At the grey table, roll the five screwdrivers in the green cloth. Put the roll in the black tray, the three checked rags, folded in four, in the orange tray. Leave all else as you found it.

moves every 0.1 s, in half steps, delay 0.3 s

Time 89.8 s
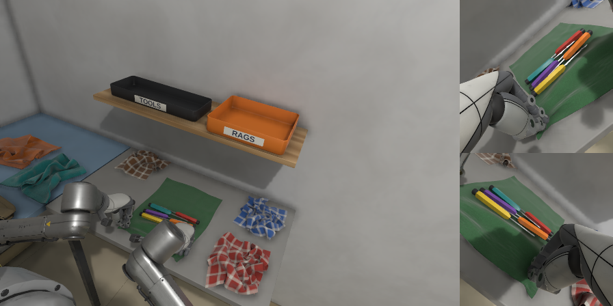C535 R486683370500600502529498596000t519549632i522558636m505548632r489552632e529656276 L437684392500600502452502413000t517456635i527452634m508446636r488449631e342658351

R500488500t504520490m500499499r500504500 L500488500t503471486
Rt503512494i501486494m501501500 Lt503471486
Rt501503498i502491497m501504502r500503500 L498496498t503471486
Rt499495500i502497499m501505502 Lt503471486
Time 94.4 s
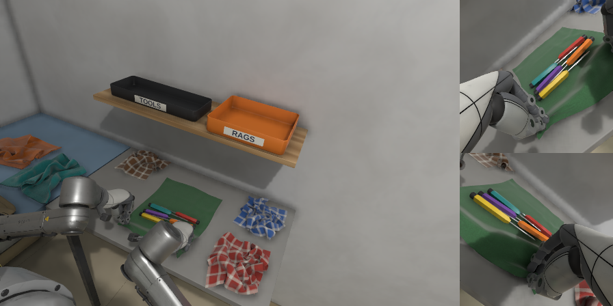C535 R484685372501600505531495595000t518544632i524559634m506562634r489560631e527657277 L438679392501600502452502413000t518455635i527451634m508446636r488449631e342657353

Rt499500500i500498500m500500501r500498500 Lt503471486
Rt499498501i500499500 Lt503471486
Rt499497501 Lt503471486
Rt499497501i500501500 Lt503471486
Rt499497501 Lt503471486
Rt499497501i501501501m500501500 Lt503471486
Lt503471486
Rt499497501 Lt503471486
Rr500499500 Lt503471486
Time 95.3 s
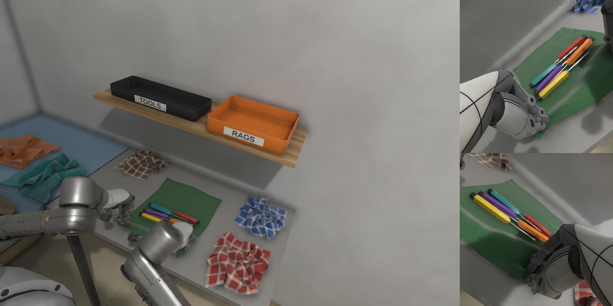C535 R484685372501600505531495595004t517541633i525560635m506562635r489557631e527657277 L438679392501600502452502413000t518455635i527451634m508446636r488449631e342657353

Lt503471486
Rt499497501i500501500m500500501 Lt503471486
R500500500t499494501i500505501m500504501r500505500 Lt503471486
R500500502t498488501i500512501m500510501r500513500 Lt503471486
R502500504502500498500t497484501i500516500m500514500r500517500 Lt503471486
R502500504t498486501m500511500r500511500 Lt503471486
R502502504502500498500t498488501r500510500 Lt503471486
R502502504t498490500 Lt503471486
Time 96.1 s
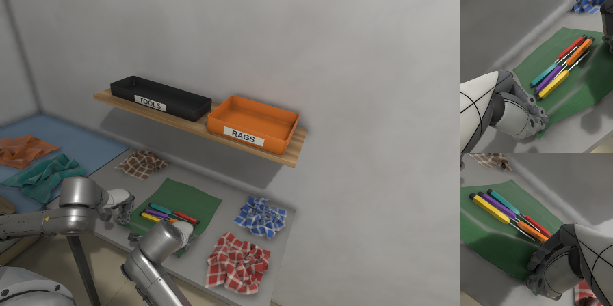C535 R485685373501600506531494595022t516533634i525571636m506572636r489568631e527657277 L438679392501600502452502413000t518455635i527451634m508446636r488449631e342657353

R502502504502500500500i500501500 Lt503471486
R502502504t499493500 Lt503471486
R502502502504500498500 Lt503471486
R502502502 Lt503471486
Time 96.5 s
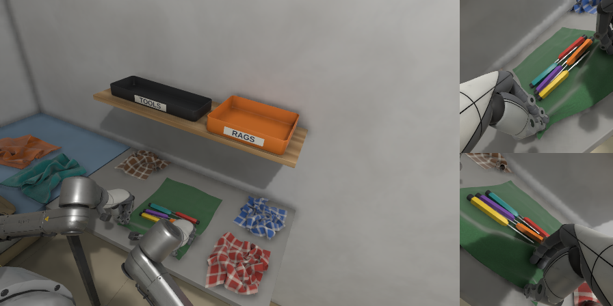C535 R485684374502600506531493595037t514524634i525577635m506577636r489577631e527657278 L438679392501600502452502413000t518455635i527451634m508446636r488449631e342657353

Rt500503500i500498500m500498499r500497500 Lt503471486
Rt501510499i499495499m500497499r500494500 Lt503471486
R502504500498500502500t501517498i499492499m500495499 Lt503471486
R502506502494500501500t501516497i499493498 Lt503471486
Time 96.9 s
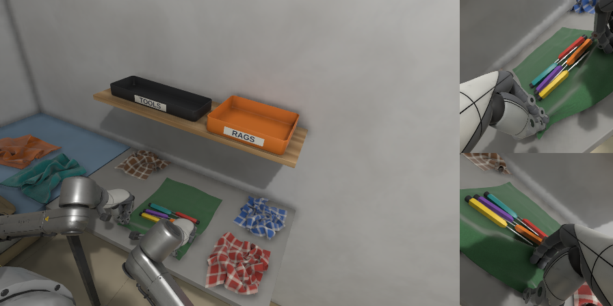C535 R485684375503600508531492595041t514520634i525577635m506577635r489577631e527657278 L437679392501600502452502413000t518455635i527451634m508446636r488449631e342657353

R500506502492500503500t500508499m500497500r500497500 Lt503471486
R500504500492500503500t499501500i500499500m500498500r500496500 Lt503471486
Rt498496501i501501501r500496500 Lt503471486
Rt498495502r500497500 Lt503471486
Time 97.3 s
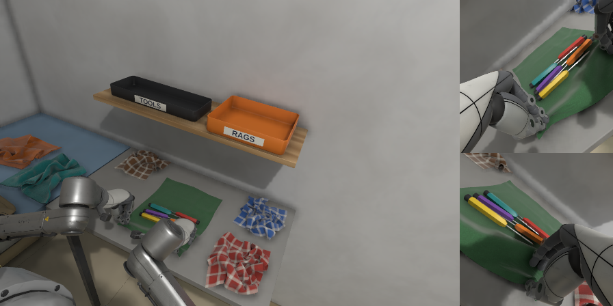C535 R486685375502600505531495595019t516536631i524569634m506572634r489572631e527657279 L438679392500600502452502413000t518455635i527451634m508446636r488449631e342657353

Ri501502501r500498500 Lt503471486
Rt499496501m500500501 Lt503471486
R498504498t499497501i500500501m500499501r500498500 Lt503471486
R498504496t499503500i500497500m500497500 Lt503471486
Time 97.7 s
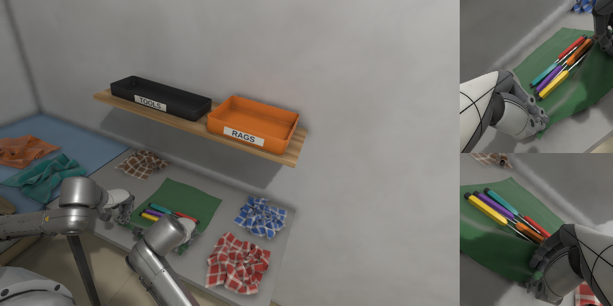C535 R486685376500600502531498595020t516534633i525569634m506571634r489567631e527657280 L438679392501600502452502413000t518455635i527451634m508446636r488449631e342657353

R497504494t500510497i499494498m500495499 Lt503471486
R497504492t501512497i499492498m500494499r500498500 Lt503471486
R497504492t500510497 Lt503471486
R497502492t499505499 Lt503471486
R497502490t499504499i500496499m500498500r500498500 Lt503471486
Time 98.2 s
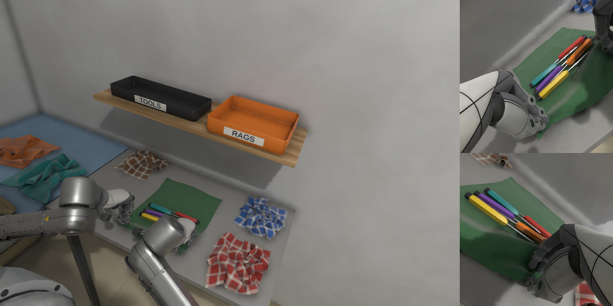C535 R485685375500600502531498595007t517541631i524563633m506566633r489565631e527657280 L438680392501600502452502413000t518455635i527451634m508446636r488449631e342657353

R497502490t499504499i500496499m500498500r500497500 Lt503471486
R497502492t499504499i500496499m500498500 Lt503471486
R497502492t499504499i500496499m500498500r500498500 Lt503471486
R497502492t499505499i499495499m500498500r500498500 Lt503471486
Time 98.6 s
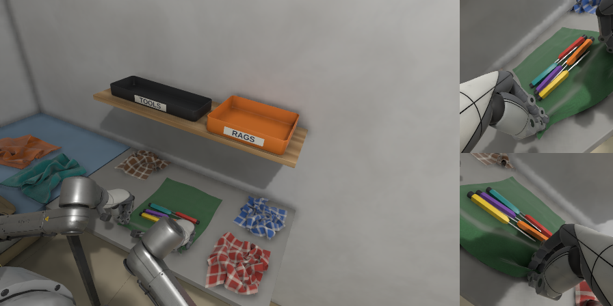C535 R485685374500600502531498595001t518545630i524561633m506562633r489562631e527657278 L438679392501600502452502413000t518455635i527451634m508446636r488449631e342657353

R499502494t499505499 Lt503471486
Rt499505499i499494499m500498500 Lt503471486
Rt499504499i500495499m500498500r500498500 Lt503471486
Rt499502499i500496499 Lt503471486
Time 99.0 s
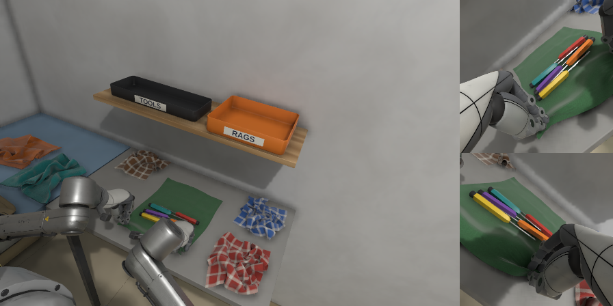C535 R485685373500600502531498595000t518545631i524561634m506561634r489560631e527657278 L438679392501600502452502413000t518455635i527451634m508446636r488449631e342657353

Rt499499501i500497500m500499501 Lt503471486
Rt499497501i500499500m500500501r500499500 Lt503471486
Rt499498501i500499500 Lt503471486
Rt500506498i500495498m500498499r500498500 Lt503471486
Rt501511496i499493498m500496499 Lt503471486
Rt500511496 Lt503471486
Rt500510496 Lt503471486
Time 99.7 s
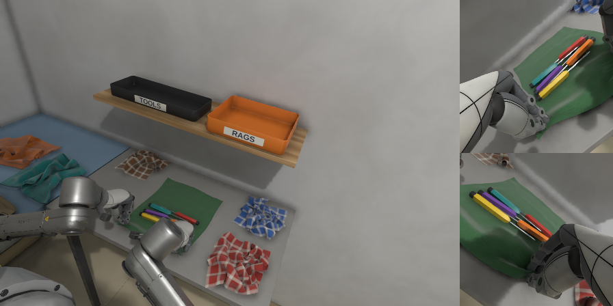C535 R485685373500600502531498595000t518543632i524559634m506559634r489556632e527657278 L438679392501600502452502413000t518455635i527451634m508446636r488449631e342657353

Rt500511496 Lt503471486
R498502496t501511496i499493497 Lt503471486
Rt501511496m500497499 Lt503471486
Rt501511496r500499500 Lt503471486
R500502498t501511496 Lt503471486
Rt501511496 Lt503471486
Rt501511496 Lt503471486
R500498498t501511496 Lt503471486
R500494498t501511496 Lt503471486
R500488500t501511496 Lt503471486
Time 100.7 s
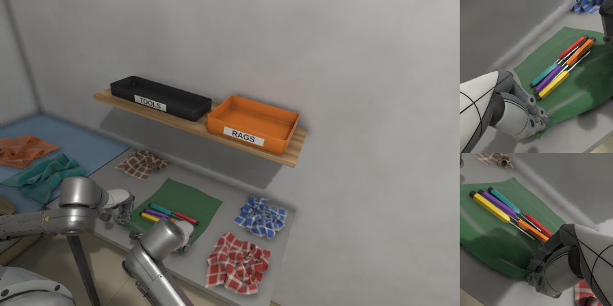C535 R485685373500600502531498595000t518544632i524559634m507558634r489555632e527657278 L438679392501600502452502413000t518455635i527451634m508446636r488449631e342657353

R500482500t501511496 Lt503471486
R500478500t501511496 Lt503471486
R500478500t501511496 Lt503471486
R500482500t501511496e509492511 Lt503471486
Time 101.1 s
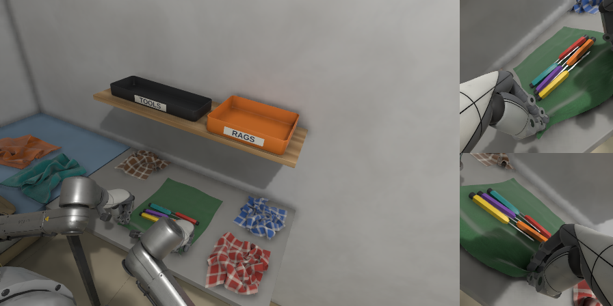C535 R485683373500600502531498595000t518544632i525559634m507558634r489555632e527657278 L438679392501600502452502413000t518455635i527451634m508446636r488449631e342657353

R500488500t501511496 Lt503471486
R500492498t501511496 Lt503471486
R500496498t501511496 Lt503471486
Rt501511496 Lt503471486
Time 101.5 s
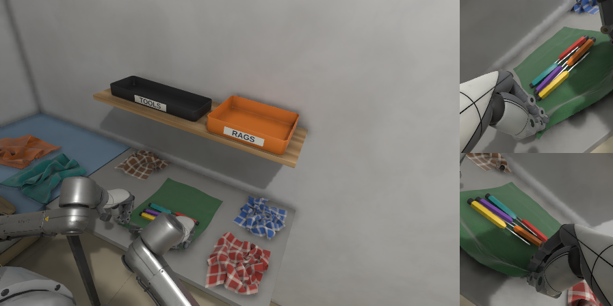C535 R485680373500600502531498595000t518544632i525559634m507558634r489555632e528656280 L438679392501600502452502413000t518455635i527451634m508446636r488449631e342657353

Rt501511496 Lt503471486
Rt501511496 L500498500t503471486
R500494500t501511496 L502494502t503471486
R502488504t501511496 L502488504t503471486
R503482508498500500500t501511496 L503482508498500500500t503471486
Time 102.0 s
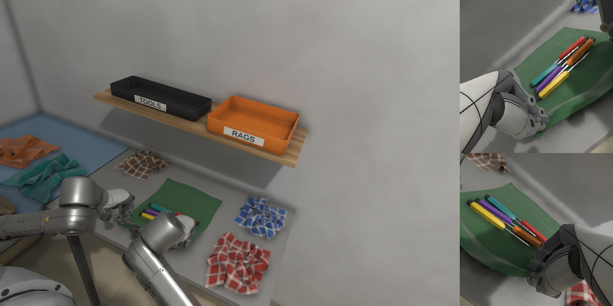C535 R485679373500600502531498595000t518544632i525559634m507558634r489555632e528656280 L438679392501600502452502413000t518455635i527451634m508446636r488449631e342657353

R505478510t501511496 L505476510t503471486
R505474512t501511496 L507474513t503471486
R505474512498498500500t501511496 L505474512500500502500t503471486
R507476515t501511496 L507476517498500502500t503471486
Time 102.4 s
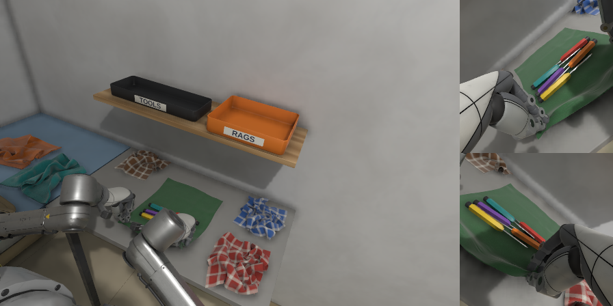C535 R486677374500600501531499595000t518544632i525559634m507558634r489555631e529655283 L438677393501600501452501413000t518455635i527451634m508445636r488449631e344656356

R508478521496500502500t501511496 L508478521496500502500t503471486
R510482525t501511496 L510482525496500504500t503471486
R512484529494500501500t501511496 L514484527496500504500t503471486
R514486529494500501500t501511496 L514486529496500504500t503471486
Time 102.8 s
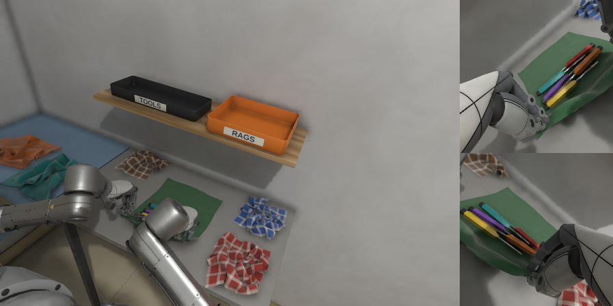C535 R487672377500600500530500595000t518544632i525559634m507558634r489555631e529653288 L440672396500600500452499412000t518455635i527451634m508445636r488449631e347655360

R512484529494500501500t501511496 L514486529494500501500t503471486
R512490529494500503500t501511496 L512490529494500501500t503471486
R513494531494500503500t501511496 L511496531496500504500t503471486
R514504529494500501500t501511496 L513502531496500504500t503471486
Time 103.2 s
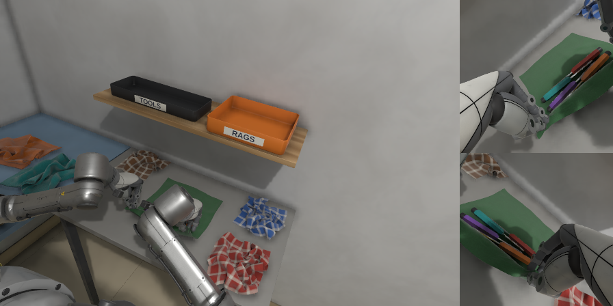C535 R490670384499600495530505595000t518544632i525559634m507558634r489555631e530650295 L442670402497600496452495413000t518455634i527451634m508445636r488449631e352652365

R513508531494500501500t501511496e504484528 L513508531494500503500t503471486e520484526
R512512529494500501500t501511496e502484526 L513510533494500503500t503471486e518484524
R513510531494500501500t501511496 L513510533494500503500t503471486e520484522
R512512527494500503500t501511496 L514510529494500503500t503471486
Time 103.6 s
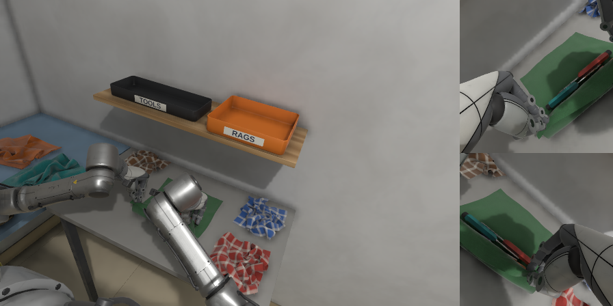C535 R493670391497599489530511595000t518544632i525559634m507558634r489555631e530647301 L445670410494599491452489413000t518455634i527451634m508445636r488449631e356649370

R510512527494500503500t501511496 L512514525494500503500t503471486
R510512523494500501500t501511496 L510514523494500503500t503471486
R510514521494500501500t501511496 L508514521494500503500t503471486
R508514519494500501500t501511496 L508514521494498503500t503471486
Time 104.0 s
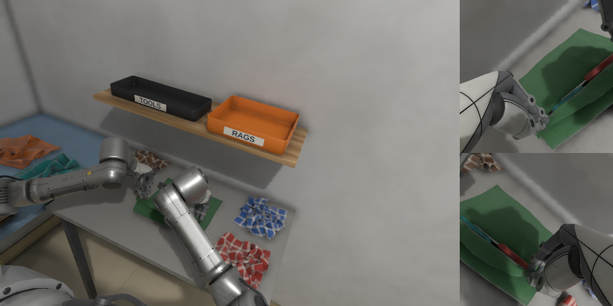C535 R495672396495599485530516594000t518544632i525559634m507558634r489555631e530645305 L448672416492599486452484414000t518455634i527451634m508445636r488449631e361646374

R508514519494500501500t501511496 L508514519494498501500t503471486
R507512517494500501500t501511496 L507512515496500502500t503471486
R503508510496500502500t501511496 L503508510498500502500t503471486
R502502504t501511496 L501502506t503471486
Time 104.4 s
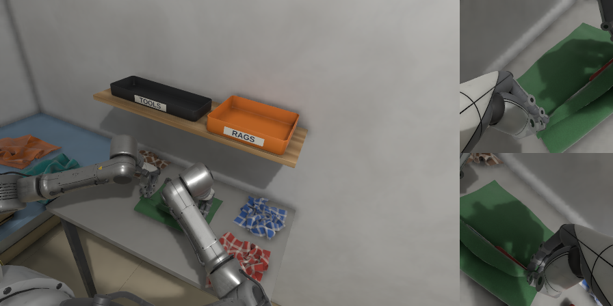C535 R497676401494598480530521593000t518544632i525559634m507558634r489555631e529643309 L450676420489598481453478414000t518455634i527451634m508445636r488449631e364645376

Rt501511496 L500498502500500500500t503471486
R500498498t501511496 Lt503471486
Rt501511496 L498498498t503471486
Rt501511496 Lt503471486
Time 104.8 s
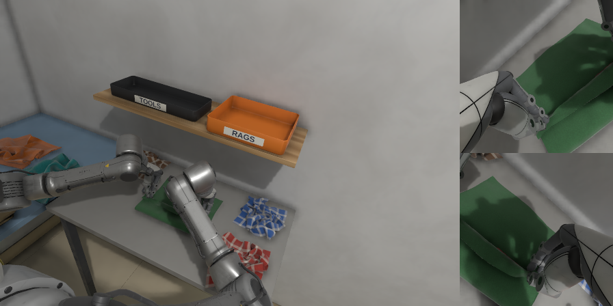C535 R498677403493597477529524592000t518544632i525559634m507558634r489555631e528642311 L451677422488597479453476415000t518455634i527451634m508445636r488449631e366644377

Rt501511496 Lt503471486
Rt501511496 Lt503471486
Rt501511496 L500498498t503471486
R500500500t501511496 L502500500t503471486
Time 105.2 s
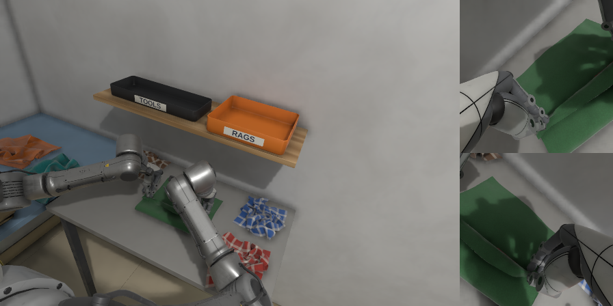C535 R498677403493597477529524593000t518544632i525559634m507558634r489555631e528642311 L450677422488597479453476415000t518455634i527451634m508445636r488449631e366644377

R502502504498500502500t501511496 L504502504498500502500t503471486
R503504508496500502500t501511496 L503504508496500502500t503471486
R505504512496500502500t501511496 L503504510496500502500t503471486
R505504510t501511496 L503504510t503471487
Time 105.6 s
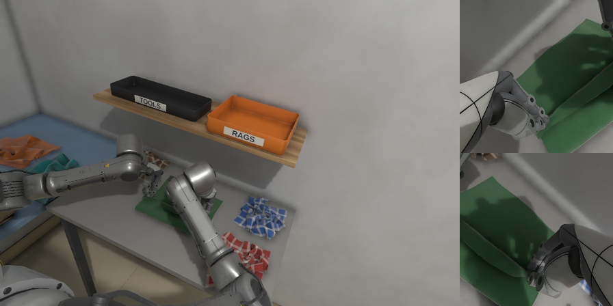C535 R498678403492597477529525592000t518544632i525559634m507558634r489555631e528642311 L451678423488597478453475415000t518455634i527451634m508445636r488449631e366644377

R503502506498500500500t501511496 L503502506498500502500t503471487
Rt501511496 Lt503471487
Rt501511496 L500498498500500500500t503471486
R498498498t501511496 Lt503471486
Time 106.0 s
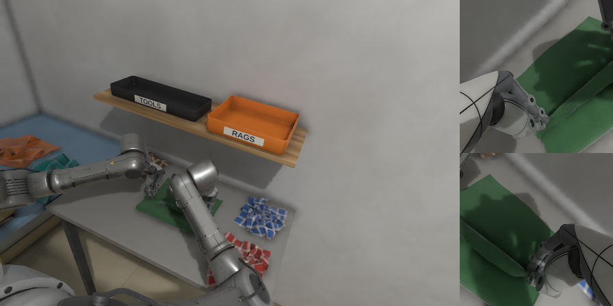C535 R499679406491596474529527592000t518544632i525559634m507558634r489555631e527641314 L452679425487596476454472416000t518455635i527451634m508445636r488449631e368643378

Rt501511496 Lt503471486
Rt501511496 Lt503471486
Rt501511496 Lt503471487
Rt500506498i499497499m500502500r499504501 Lt502478490i495507496m498506496r500495502
Rt497488502i501513502m500516502r499518502 Lt498503498i499488502m499487500r500481503
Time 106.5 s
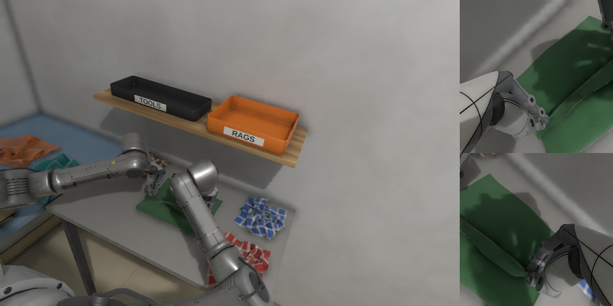C535 R499679406492596474529527592000t518544632i525559634m507558634r489555631e527641314 L452679425486596476454472416000t518455635i527451634m508445636r488449631e368643378

Rt495470502i500527502m500531502r500529501 Lt495529500i499465503m500469500r500463502
Rt494465502i500532501m500525501r500529499 Lt495533501i500464501m500465500r500464499
Rt496475500i500522499m500518499 Lt495532500i499475500m500476499r500478497
Rm500509499r500512498 Li498485498m500488498r500491498
Lt499507499m500496499
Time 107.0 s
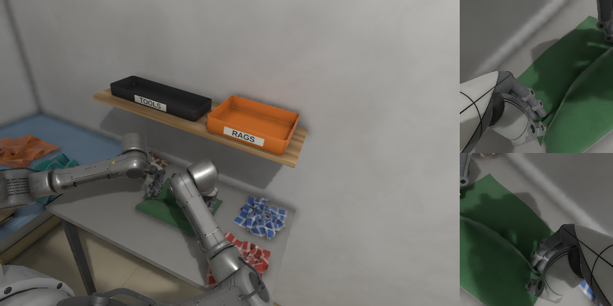C535 R499679406492596474529527592049t513519635i525584637m507585636r488582633e527641314 L452679425486596476454472416041t514476635i527421637m507418637r488415634e368643378

hold
Rr500501500
hold
hold
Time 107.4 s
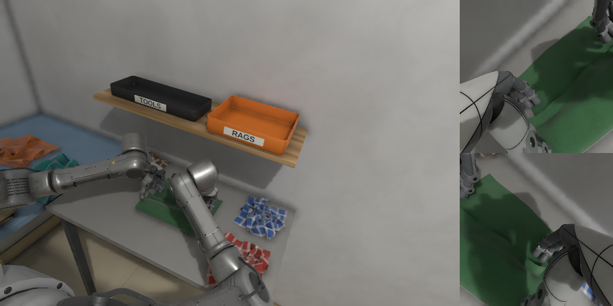C535 R499679406492596474529527592070t512508634i525594635m507593635r488594631e527641314 L452679425486596476454472416069t512492634i525406635m507407635r488406632e368643378

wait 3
R500496500 L500496500
R502494502 L502492502
R502488504 L501488506
R503484506 L503486508
R501482506502500500500 L504484504502500498500
R502482502506502499500 L502482498506500497500
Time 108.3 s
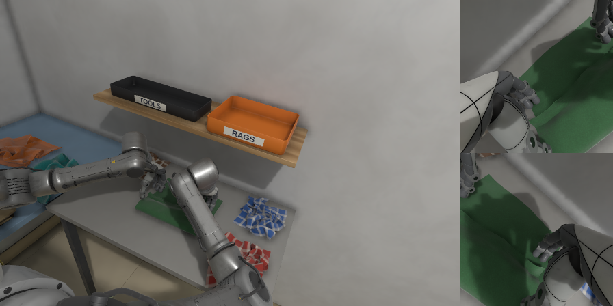C535 R499678406492596474529527592070t512508634i525594635m507593635r488594631e527640314 L452678426486596476454472416069t512492634i525406635m507407635r488406632e369642379

R499482494510502497500 L501480492510498495500
R497482486514500495500 L499480486515498493500
R496482482519500494500 L498482482517498491500
R496482480519502494500 L496484480517498491500
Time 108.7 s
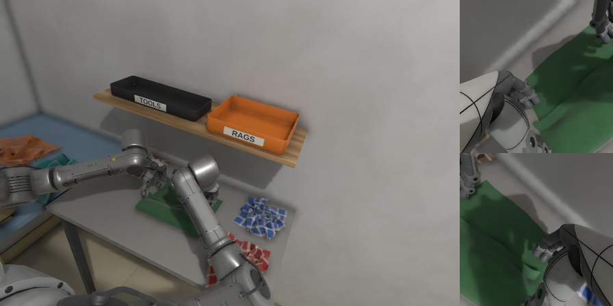C535 R500675407492597478530524592070t512508634i525594635m507593635r488594631e528640314 L453675426489597479454477415069t512492634i525406635m507407635r488406632e368642379

R496482482519502494500 L498484480517498491500
R495484484519502494500 L498484482517498491500
R495486486516500495500 L497486484515498493500
R497488486512500497500 L499488486510498495500
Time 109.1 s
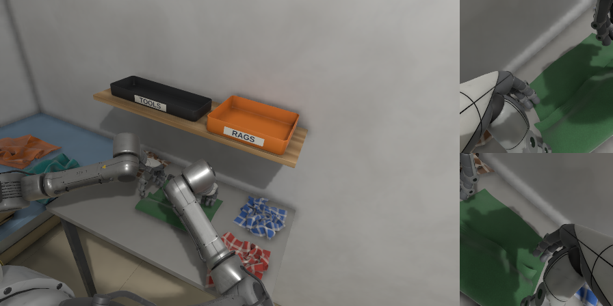C535 R499671404497600491532510594070t512508634i525594635m507593635r488594631e529643308 L453671423495599491454490412069t512492634i525406635m507407635r488406632e364645375

R499492490506500499500 L501492492506498497500
R498496496502500498500 L498496496
R498498500
hold
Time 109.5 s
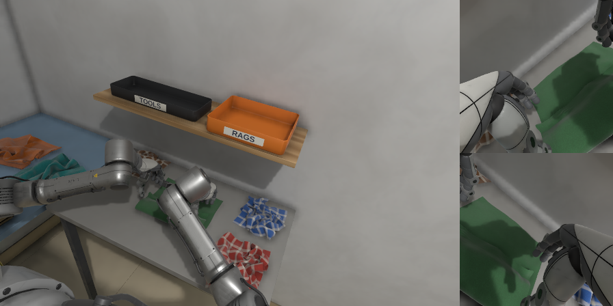C535 R499669402499600500532500595070t512508634i525594635m507593635r488594631e530646303 L453669421499600500455499411069t512492634i525406635m507407635r488406632e362648373

Rt500499500i500501500m500501500r500501500 L500498498t500499500i500501500m500501500
R498500496t499496500i500504500m500505500r500505500e504496500 L500500496500500498500t500503500i500498500m500497500r500497500
R494504495502502502500t499493500i500508500m500508500r500508500e502500498 L503504492t499506500i500494500m500493500r500493500
R491510493502502504500t499491500i500509500m500510500r500510500 L503510486498500496500t498509500i500491500m500490500r500491500
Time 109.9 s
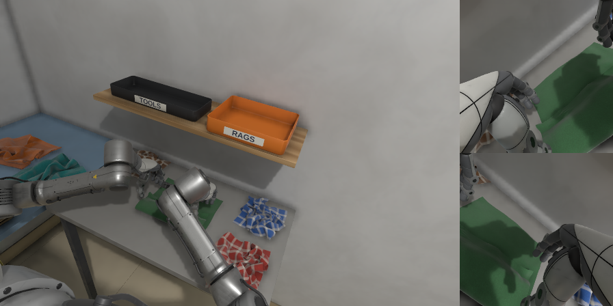C535 R499669402500600500532500595070t511507634i525594635m507594635r488594631e530646303 L452669421499600500455499411069t512492634i525406635m507407635r488406632e362648372

R487516491501502506500 L506516482499498494500t499508500i500491500m500492500r500492500
R487518491503502506500i500503500r500503500 L506518480497498494500i500495500
R485518491503502508500 L506520480497498494500
R485520489501502508500 L508518481497498494500t500501500e497510486
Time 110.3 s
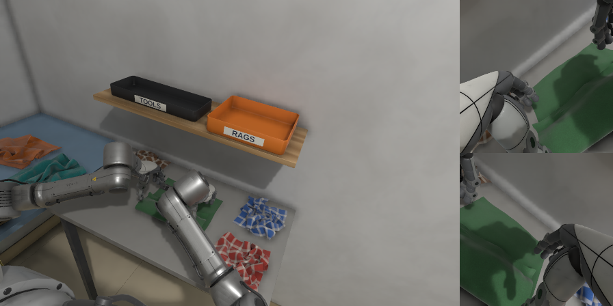C535 R497672401497600501533500594090t510498634i525604635m507604635r488605631e530647302 L454672419503600499456500410089t510501634i525396635m507397635r488396632e361650370

R485520491501502506500 L508520479497496494500e497510486
R489520491502502504500 L506520480499498494500
R491518493504502504500 L503518484499498494500
R495518494 L501518490
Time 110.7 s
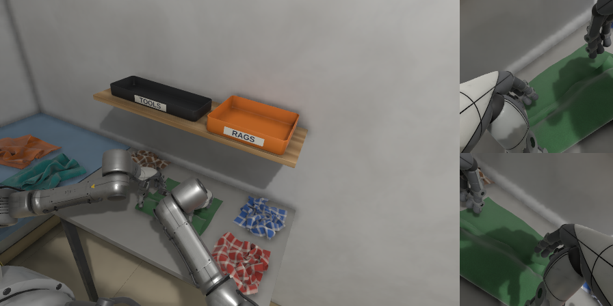C535 R494676400492600502535500594091t510497634i525605635m507605635r488605631e528650299 L455676415507600496457499410091t510503634i525396635m507396635r488395632e361652367

R496520496 L501520494
R498518498 L500518498
R500518498 L498518500
R500516498 L498516498
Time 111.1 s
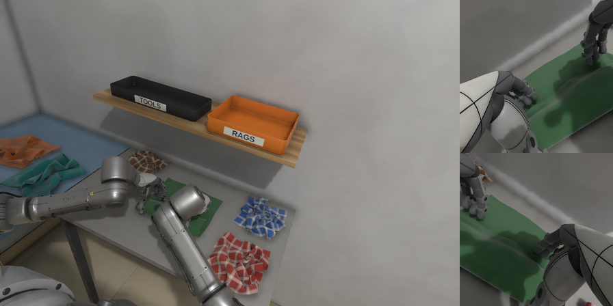C535 R492680399490599504535500594091t510497634i525605635m507605635r488605631e526652296 L456680413509599495458500409091t510503634i525396635m507396635r488395632e360654364

R498512498 L500512498
R498506498 L500506498
L498502498
hold
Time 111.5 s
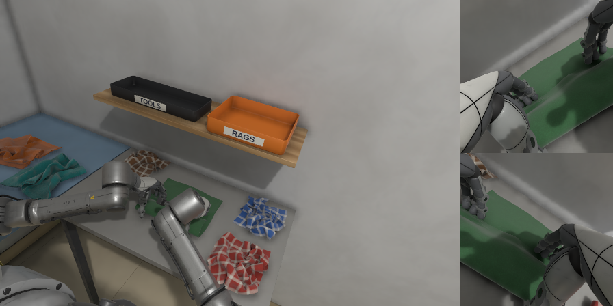C535 R492683399490599504535500594091t510497634i525605635m507605635r488605631e526653295 L456683413509599496458500409091t510503634i525396635m507396635r488395632e360655362

hold
Rt500498500r500499500 Lt500499500m500501500
Rt500502500i500496500m500496500r500496500 Lt501495500i500504500m500504500r500503500
Rt501506500i500493500m500493500r500492500 Lt501492500i500508500m500508500r500506500
Rt502509500i500490500m500490500r500490500 Lt502490500i500510500m500510500r500509500
Rt502509500i500490500m500490500r500490500 Lt502490500i500510500m500511500r500510500
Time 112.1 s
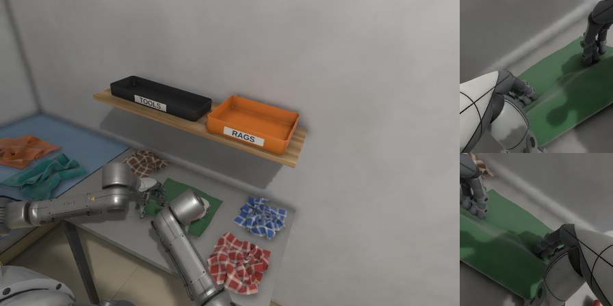C535 R492684399490599504535500594091t510497634i525604635m507604635r488604631e525653295 L456684413509599496458500409088t510501634i525397635m507397635r488396632e360655362

Rt502509500i500489500m500489500r500490500 Lt502489500i500510500m500511500r500511500
Rt502509500i500489500m500489500r500489500 Lt502489500i500511500m500511500r500511500
Rt502509500i500489500m500489500r500489500 Lt502489500i500511500m500511500r500511500
Rt502509500i500489500m500489500r500489500 Lt502490501i500511500m500511500r500511500
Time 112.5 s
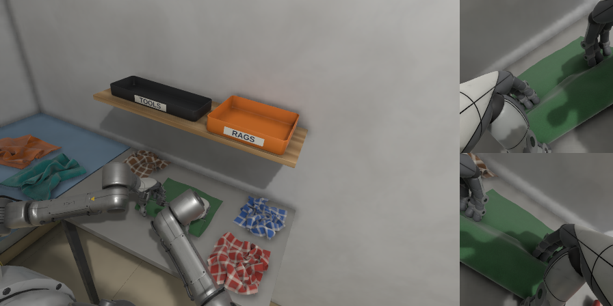C535 R492684399490599504535500594067t512508634i525591635m507591635r488591631e525653295 L456684413509599496458500409062t512489634i525410635m507410635r488408632e360655362

Rt501505500i500488500m500488500r500489500 Lt500501500i500512500m500509500r500511500
Rt500499500m500496500r500495500 Lt500499500i500505500m500501500r500505500
Rt500508499i499495499m500497499r500495500 Lt501490499i499505499m500503499r500505500
Rt501518497i499492498m500496498r500496500 Lt502480497i499507498m499504498
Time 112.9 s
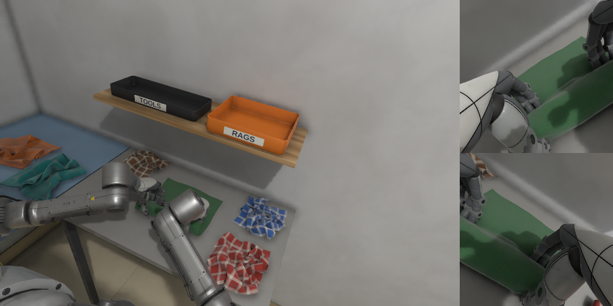C535 R492684399490599504535500594045t513517634i525578636m507577636r488577631e525653295 L456684413509599496458500409045t513483634i525422636m507421636r488422632e360655362

Rt502524496i499489497m500494498 Lt502476496i499510497m499507498
Rt501518496i499489497m500493498r500496500 Lt501481496i499511498m500507499r500503500
Rt500512497i499492498m500493499r500495500 Lt501484496r500503500
Rt500508498i499493499m500494500r500495500 Lt500491498i500507499r500503500
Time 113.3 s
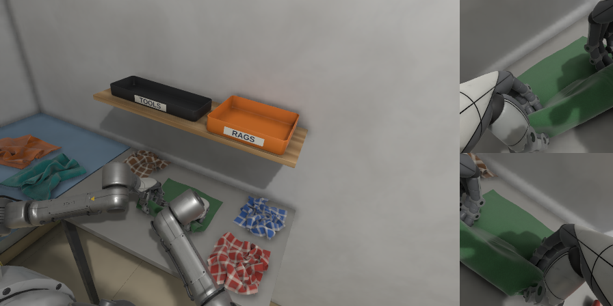C535 R492684399490599504535500594023t516531632i524569634m507572634r488571631e525653295 L456684413509599496458500409032t515474633i524426635m506424634r488427632e360655362

Rt500508498i499492499r500496500 Lt499500501i500503500m500503500r500504500
Rt499506499m500497500r500496500 Lt499502501i500501500
Rt499502500i500495499m500498500r500496500 Lt499501501
Rt499499501i500497500m500499501r500496500 Lt499499500i500502500m500503500r500502500
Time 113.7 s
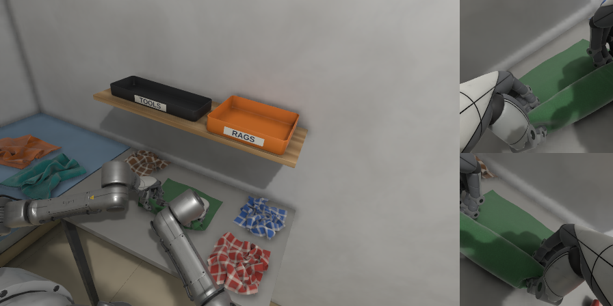C535 R492683399490599504535499594014t516536632i524566634m507565634r489566631e525653295 L456682413510599496458501409022t516468632i525431634m507428634r488431632e360655363

Rt499500501i500497500m500499501 Lt500497500
Rr500498500 Lt500497500
Rt500502500m500498500r500498500 Lt500496500
Rt500501500i500497500r500498500 Lt500496500i500503500
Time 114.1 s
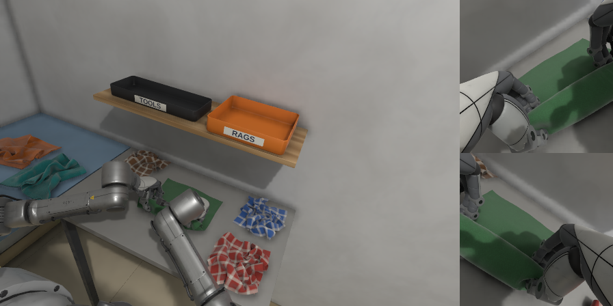C535 R492683399490599504535499594016t516533633i524565635m507564635r489561631e525653295 L456682413510599496458500409026t515471633i525430635m507428635r488434632e360655363

Lt500496500
Rt500501500
Rt500501500r500498500 Lt500494499i499504499m500504499r500501499
Rt500501500i500498500 Lt500493499
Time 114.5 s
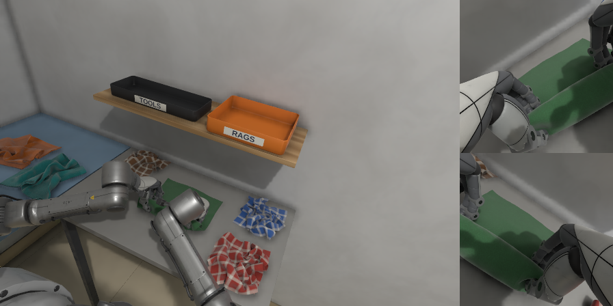C535 R492683399490599504535499594016t515531634i524564635m507563635r489559631e525653295 L456682413510599496458500409027t515472633i525430635m507428635r488434632e360655363

Rt500501500 Lt500493499r500501500
Lt500493499
Rt500502500m500499500 Lt501492499
Lt501492499
